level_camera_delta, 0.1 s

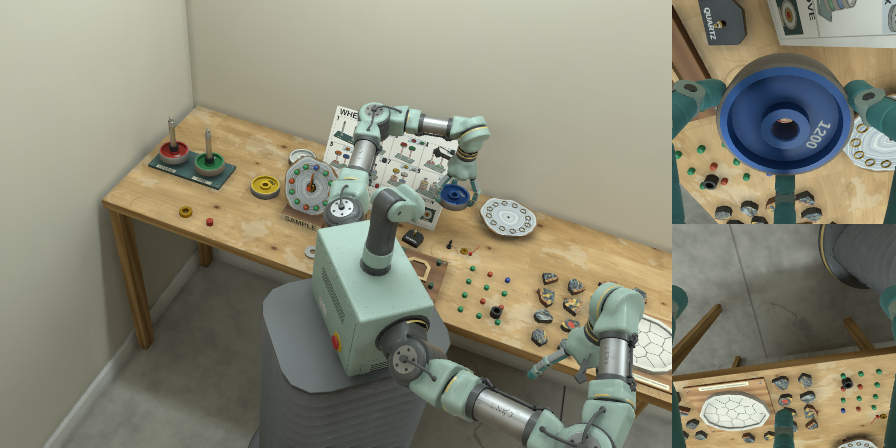R 602 1096 706, 0 100 0, -49 0 87, 142, tips 0 -82 147, 71 41 147, -71 41 147. L 482 1229 1414, 1 100 -1, 13 0 99, 93, tips 0 56 147, 48 -26 147, -47 -26 147. Base. Camera 1409, 7 70 71, 100 -10 0

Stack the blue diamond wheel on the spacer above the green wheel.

R500500500500500500500t500500500i500500500 L455459529500488500485t500485499i476510496m524510496 B500500500
